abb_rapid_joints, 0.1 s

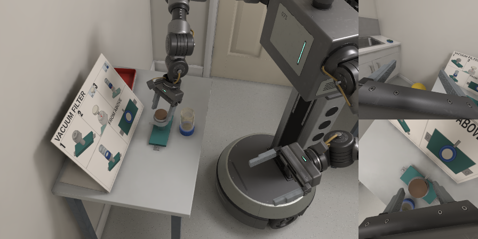R joints 99 8 -110 90 -60 -9 -31, 601 -32 110, 33 14 -93, 40 -92 0, 72. L joints -7 69 43 142 -61 -35 -72, 486 475 364, 98 2 -18, 1 -100 -7, 110. Torso joints 714. Base. Camera 846 814 1133, -22 -60 -77, -94 33 2
T_ROB_R: MoveAbsJ [99.2,8.3,-110.3,90.4,-60.0,-9.0,-31.5], vmax, fine, tool0;
T_ROB_R: g_MoveTo 71.7;
T_ROB_L: MoveAbsJ [-7.0,69.2,42.8,141.6,-60.9,-35.0,-71.6], vmax, fine, tool0;
T_ROB_L: g_MoveTo 110.0;
Set_torso [714.2];
Set_base [0.0,0.0,0.0];

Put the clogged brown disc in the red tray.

T_ROB_R: MoveAbsJ [99.2,8.3,-110.3,90.3,-60.0,-8.9,-31.6], vmax, fine, tool0;
